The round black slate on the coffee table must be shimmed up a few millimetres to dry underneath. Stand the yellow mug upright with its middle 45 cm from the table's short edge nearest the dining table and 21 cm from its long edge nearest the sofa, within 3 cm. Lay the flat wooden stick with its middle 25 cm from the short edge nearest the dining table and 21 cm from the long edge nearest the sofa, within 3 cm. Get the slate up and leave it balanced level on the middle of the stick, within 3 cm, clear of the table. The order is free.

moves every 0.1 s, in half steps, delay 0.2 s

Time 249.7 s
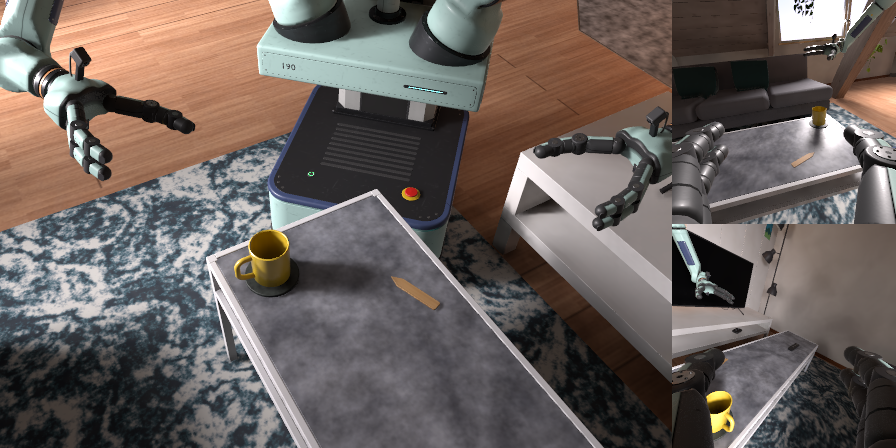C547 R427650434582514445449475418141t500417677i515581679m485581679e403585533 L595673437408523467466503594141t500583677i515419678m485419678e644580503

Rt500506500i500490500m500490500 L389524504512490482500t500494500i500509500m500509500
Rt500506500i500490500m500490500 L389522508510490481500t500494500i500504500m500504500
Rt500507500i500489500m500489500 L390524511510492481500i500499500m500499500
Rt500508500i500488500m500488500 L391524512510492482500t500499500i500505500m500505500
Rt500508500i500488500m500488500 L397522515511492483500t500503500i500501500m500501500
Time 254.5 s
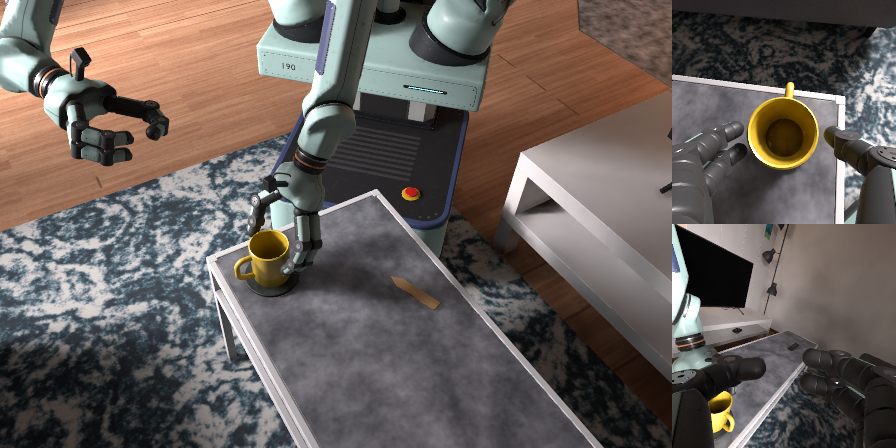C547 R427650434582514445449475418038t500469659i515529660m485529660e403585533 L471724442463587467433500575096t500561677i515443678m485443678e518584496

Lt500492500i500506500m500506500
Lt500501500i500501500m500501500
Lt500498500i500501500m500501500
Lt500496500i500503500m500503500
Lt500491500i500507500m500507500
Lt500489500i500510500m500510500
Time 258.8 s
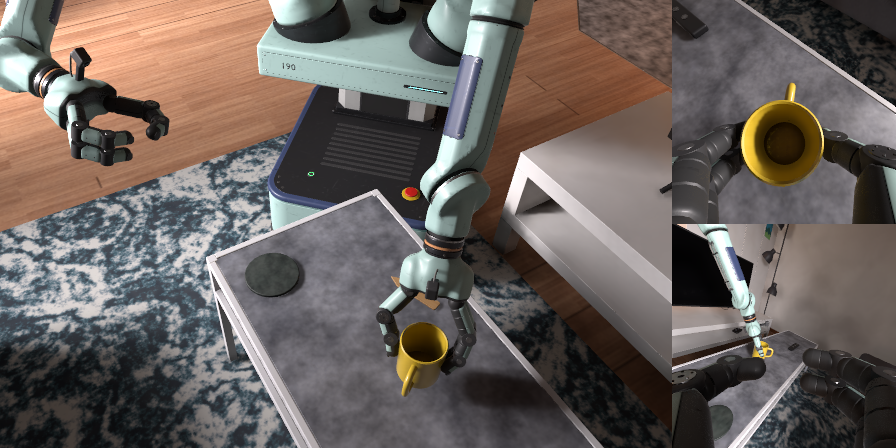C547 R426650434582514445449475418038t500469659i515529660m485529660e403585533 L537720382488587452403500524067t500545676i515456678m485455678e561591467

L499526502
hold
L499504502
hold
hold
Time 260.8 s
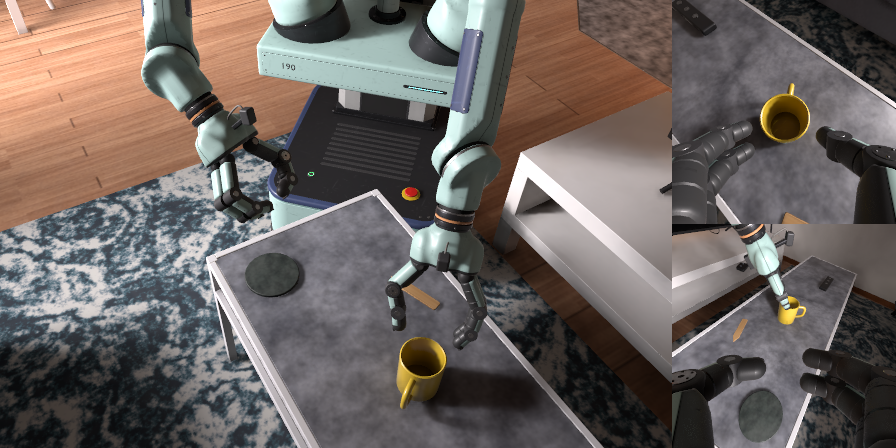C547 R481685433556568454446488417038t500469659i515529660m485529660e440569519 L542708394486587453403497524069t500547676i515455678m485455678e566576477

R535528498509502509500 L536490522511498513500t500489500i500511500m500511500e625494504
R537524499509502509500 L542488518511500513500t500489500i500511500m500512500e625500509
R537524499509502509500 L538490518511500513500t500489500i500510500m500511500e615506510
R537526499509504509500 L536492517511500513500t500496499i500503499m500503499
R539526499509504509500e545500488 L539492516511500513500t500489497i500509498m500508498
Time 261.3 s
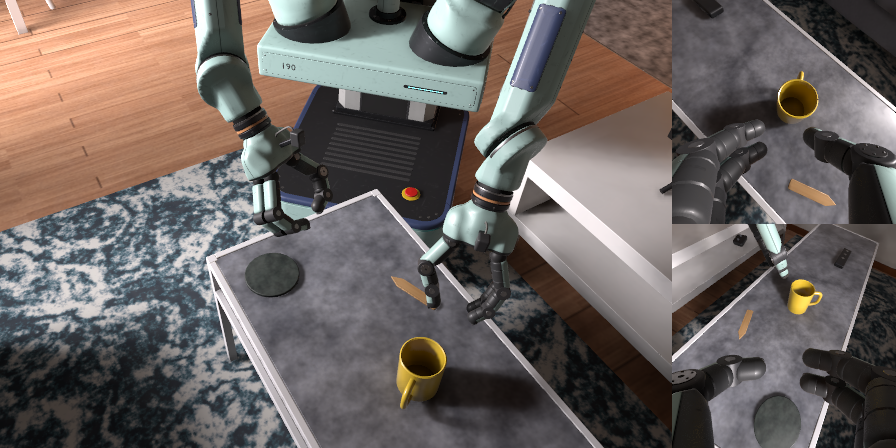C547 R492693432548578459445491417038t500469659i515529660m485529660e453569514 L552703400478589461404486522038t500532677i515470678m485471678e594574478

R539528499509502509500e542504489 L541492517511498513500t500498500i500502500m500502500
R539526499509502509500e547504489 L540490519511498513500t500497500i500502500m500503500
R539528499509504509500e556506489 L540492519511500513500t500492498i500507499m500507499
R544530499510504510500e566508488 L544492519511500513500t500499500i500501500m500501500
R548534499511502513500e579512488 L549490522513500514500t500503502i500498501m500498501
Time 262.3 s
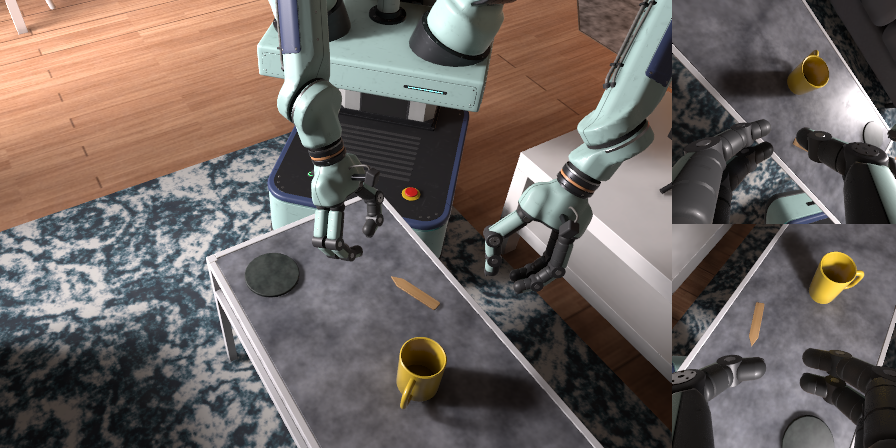C547 R515708432530591473441495419038t500469659i515529660m485529660e487577506 L575697411457588479410459514030t500527676i515475678m485475678e637585491

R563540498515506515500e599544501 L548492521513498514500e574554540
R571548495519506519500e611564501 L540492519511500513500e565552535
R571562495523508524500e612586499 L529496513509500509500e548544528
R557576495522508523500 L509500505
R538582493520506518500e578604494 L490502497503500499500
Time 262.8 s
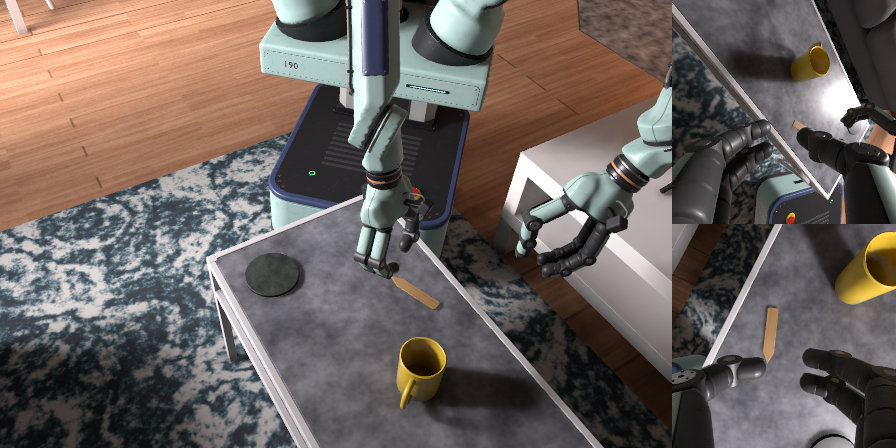C547 R534719432513598487438498422038t500469659i515529660m485529660e512593504 L588694417446583487416447509030t500527676i515475678m485475678e653597499

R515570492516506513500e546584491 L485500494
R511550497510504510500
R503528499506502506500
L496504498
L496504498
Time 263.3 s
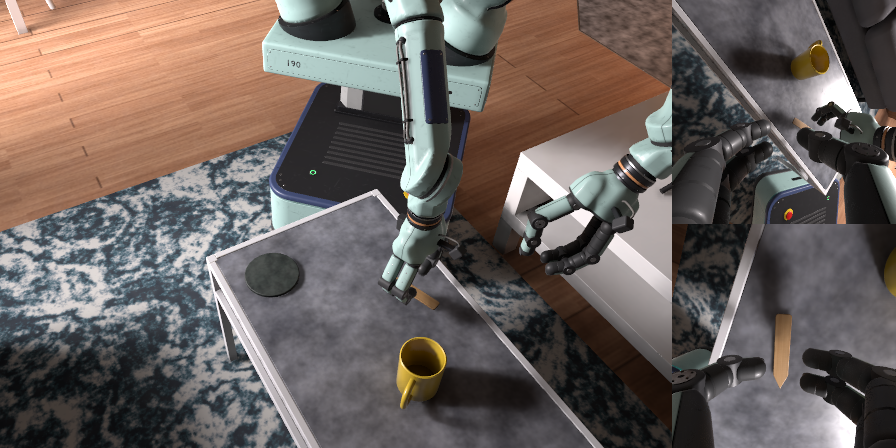C547 R539734431500600500435500424038t500469659i515529660m485529660e521614500 L588693417446584488416447508030t500527676i515475678m485475678e653598498

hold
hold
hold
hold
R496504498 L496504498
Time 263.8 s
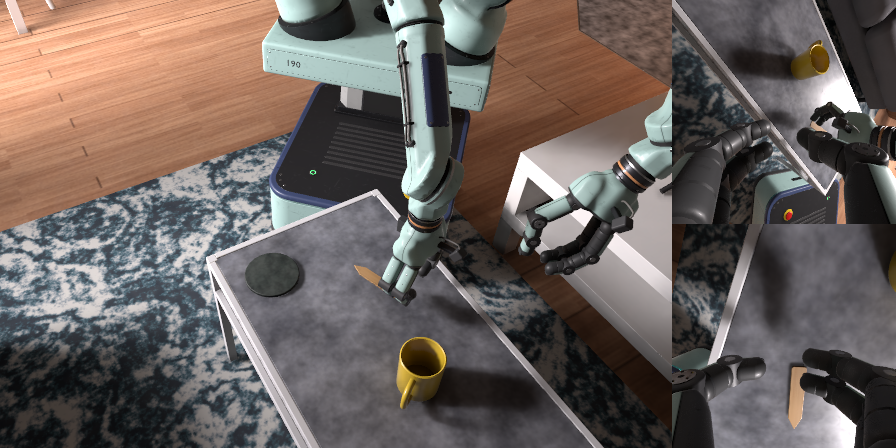C547 R539734431500600500435500424038t500469659i515529660m485529660e521614500 L588694417446584488416447508030t500527676i515475678m485475678e653598498

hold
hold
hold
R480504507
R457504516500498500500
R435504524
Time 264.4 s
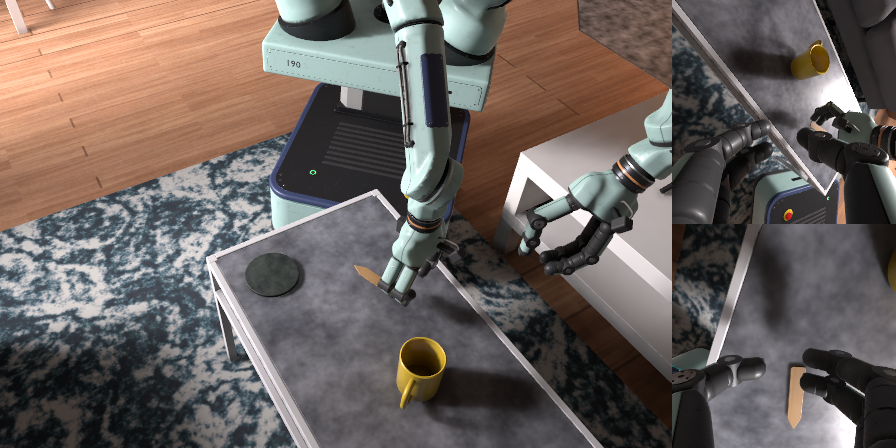C547 R539734431500600500435500424038t500469659i515529660m485529660e521613500 L587694417446584488416447508030t500527676i515474678m485475678e653598498

R426504528500498500500
R437504525
R455504516
R477504508
hold
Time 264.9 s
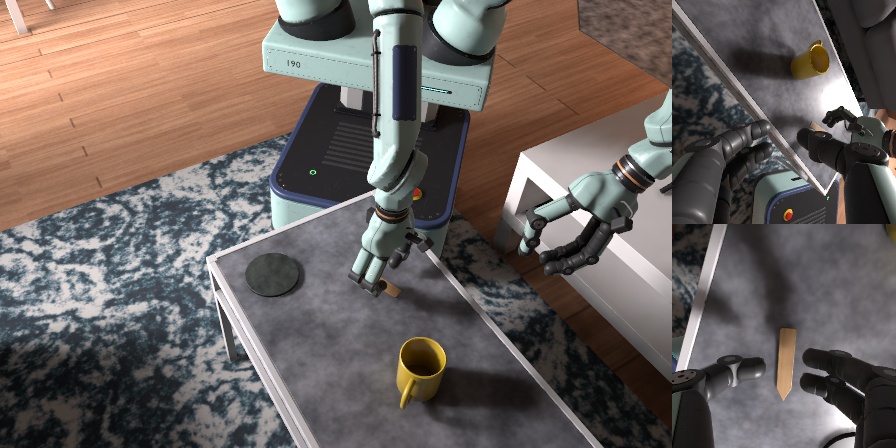C547 R523734437500600500436500423038t500469659i515529660m485529660e513604499 L587694417446584488416447508030t500527676i515475678m485475678e653598498

R497502501
hold
R498504499
R500514500
R500528500t500502499i500498499m500498499
R500534500t500501500i500499500m500499500
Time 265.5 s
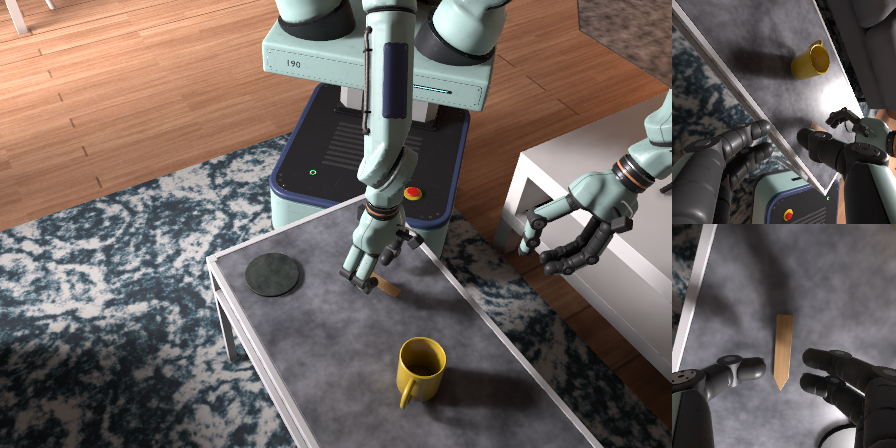C547 R521735438500600500436500423038t500469659i515529660m485529660e513604499 L587694417446584488416447508030t500527676i515475678m485475678e653598498

R499530497t500501500
R501526498t500503499i500498499m500498499
R500524500t500501500i500499500m500499500
R500518500i500500501m500500501
Rt500499501i500501501m500501501
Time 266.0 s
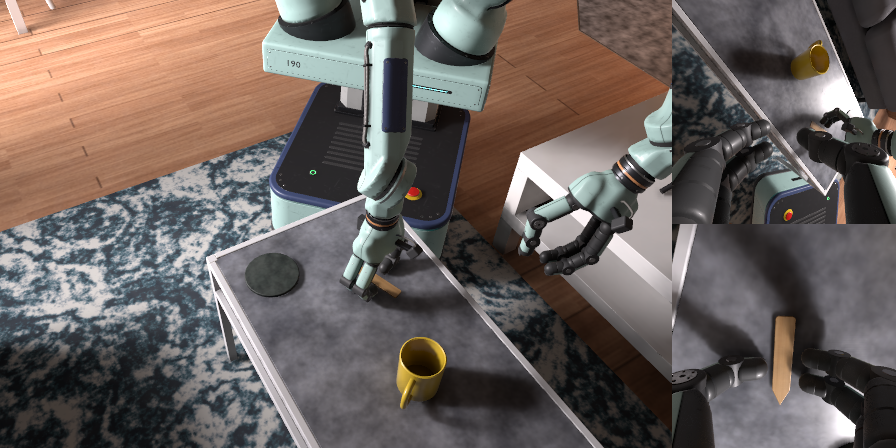C547 R521741438500600500436500423033t500471657i515527659m485527659e513609497 L587694417446584488416447508030t500527676i515474678m485475678e653598498

hold
Rt500499502i500502502m500502502
hold
Rt500501502i500500502m500500502
Rt500504501i500496501m500496501
hold
R499514502t500504501i500496501m500496501
Rt500503501i500496501m500496501
Ri500496501m500496501
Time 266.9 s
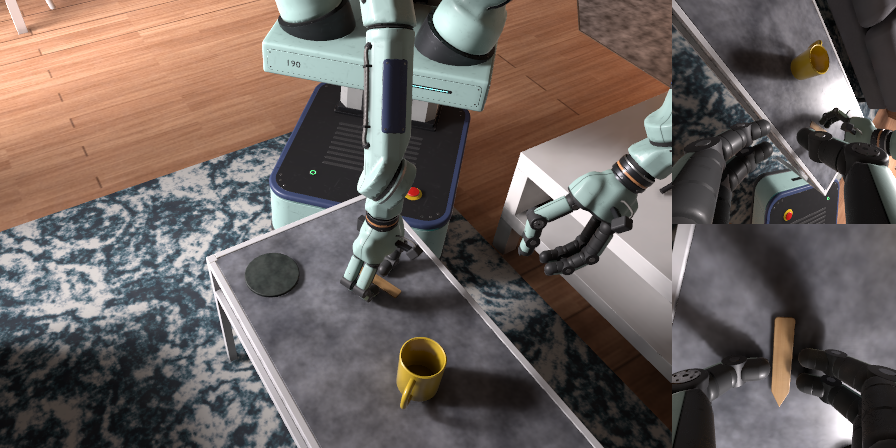C547 R522741438500600499436499423026t500474658i515523659m485523659e513609497 L587694417446584488416447508030t500527676i515474678m485475678e653598498

Rt500503501i500495501m500496501
Rt500503501i500495501m500496501
Rt500503500i500495500m500496500
Rt500503500i500495500m500495500
Rt500499500i500500501m500500501
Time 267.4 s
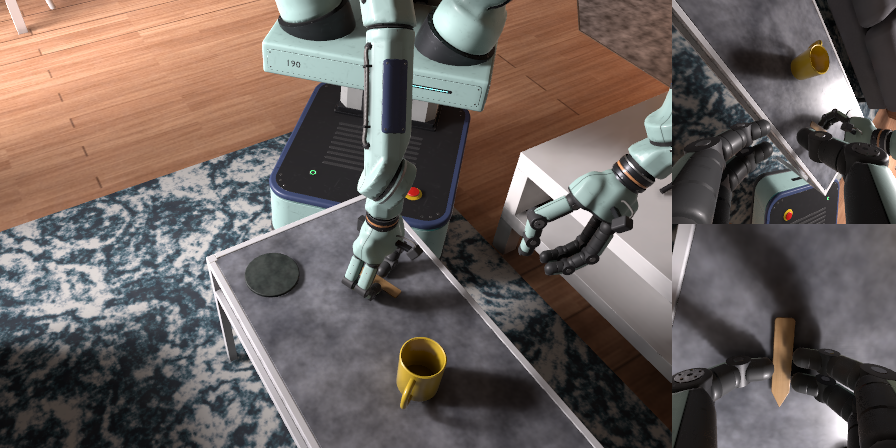C547 R522741438500600499436499423016t500478658i515517660m485518660e513609497 L588694417446584487416447508030t500527676i515474678m485475678e653598498

Rt500501500i500499500m500499500
Rt500502499i500498499m500499499
R498506504
R498498504
R499490502t500503500m500498500
R500484500m500498500
R500482500t500503499i500497499
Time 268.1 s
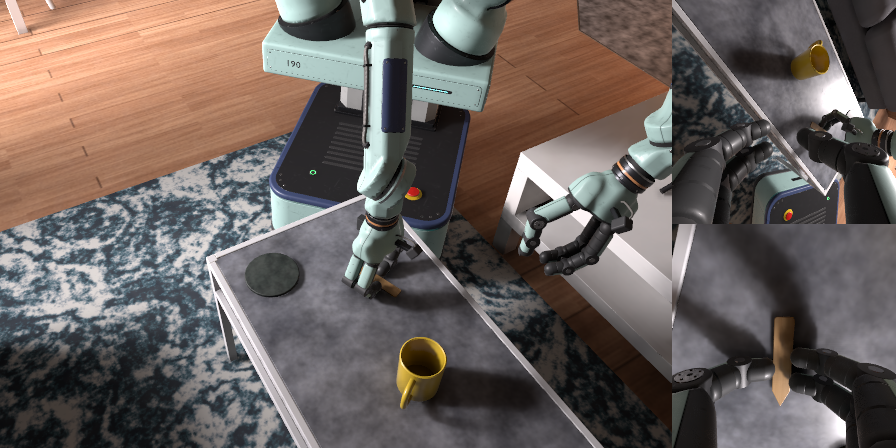C547 R521740438500600500436500423015t500479658i515516660m485516659e513608497 L587694417446584488416447508030t500527676i515475678m485475678e653598498

R498484499m500497499
R498490499
hold
hold
hold
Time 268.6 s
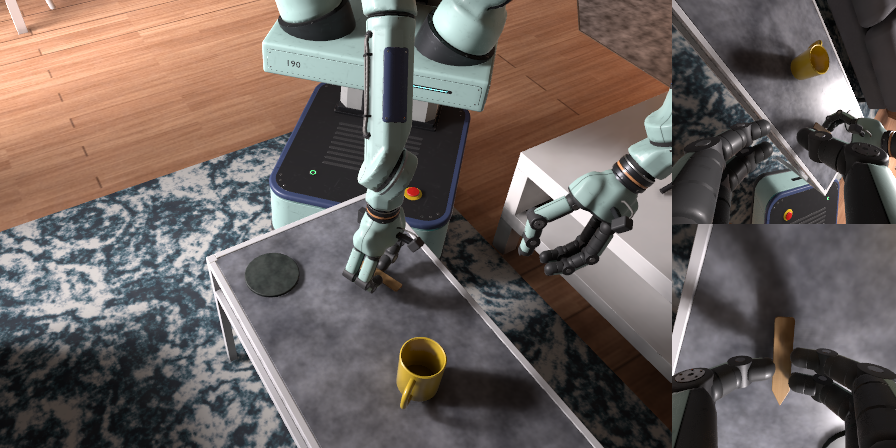C547 R522736438500600500436500423014t500479659i515516660m485516660e513605498 L587694417446584488416447508030t500527676i515475678m485475678e653598498

R494504490500514500500
R487502482500530500500
R480502473501546498500
R476502469501556498500
R473504465500562500500
R476502464500564500500
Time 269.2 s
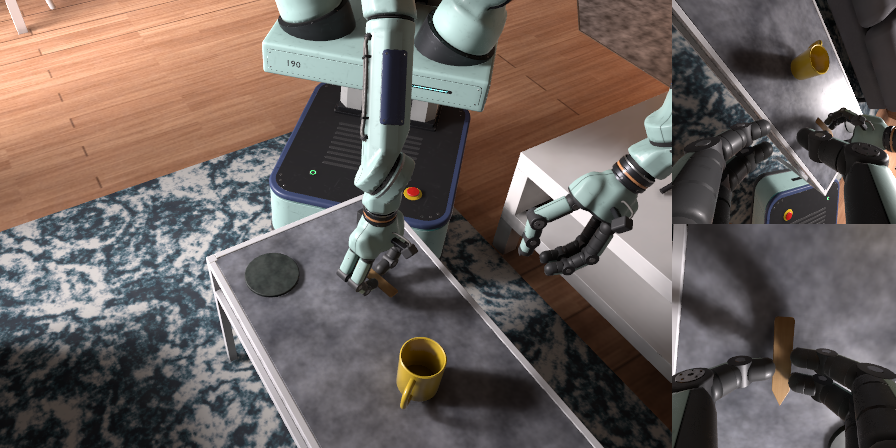C547 R519736434500600500419500441014t500479659i515516660m485516660e513608497 L587694417446584488416447508030t500527676i515474678m485475678e653598498

R476502464500562500500
R476502464500560500500
R479504471500554500500
R485508478498544499500
R489522487498524499500
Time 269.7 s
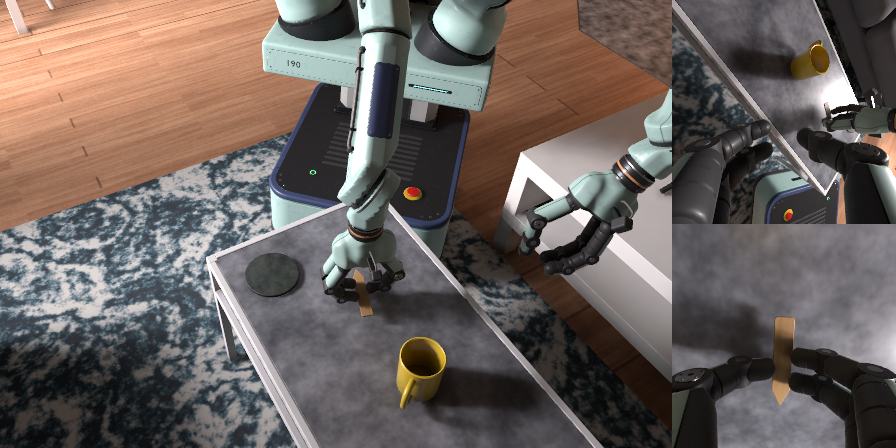C547 R513735425500600500400500494014t500479659i515516660m485516660e513616495 L587694417446584488416447508030t500527676i515475678m485475678e653598498

R493534492499508502500
R497534496
R499522497
R498512499
hold
